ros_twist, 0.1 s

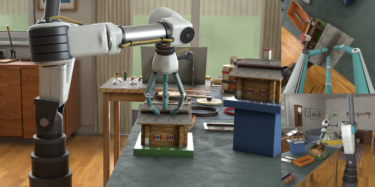R 433 -232 150, 1 38 -92, -2 -92 -38, 26, tips 0 -7 200, 23 13 199, -21 14 199. Base. Camera 432 -1606 425, -5 99 -16, 100 6 1

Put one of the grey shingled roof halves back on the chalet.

twist: {linear: {x: 0.002, y: 0.043, z: -0.011}, angular: {x: 0.03, y: 0.01, z: -0.01}}
gripper: {position: 0.011}
thumb: {thumb_x: 0.000, thumb_y: 0.000, thumb_z: 0.000}
index: {index_x: 0.000, index_y: 0.000, index_z: 0.000}
middle: {middle_x: 0.000, middle_y: 0.000, middle_z: 0.000}
cmd_vel: {linear: {x: 0.000, y: 0.000}, angular: {z: 0.00}}
